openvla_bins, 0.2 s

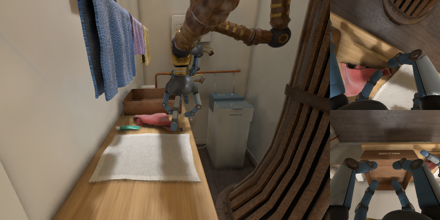R 108 -209 943, -28 89 36, -69 7 -72, 62, tips 0 -41 179, 41 0 179, 0 41 179, -41 0 179. L 71 26 717, 4 93 36, 96 7 -27, 26, tips 0 22 163, 146 0 157, 0 -23 162, -146 0 157. Base. Camera 1202, -3 -93 -36

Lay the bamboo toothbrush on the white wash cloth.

128 128 128 128 128 128 81 128 128 128 128 128 128 128 128 128 128 128 128 128 132 129 128 128 128 34 128 128 128 128 128 128 128 128 128 128 128 128 128 128 128
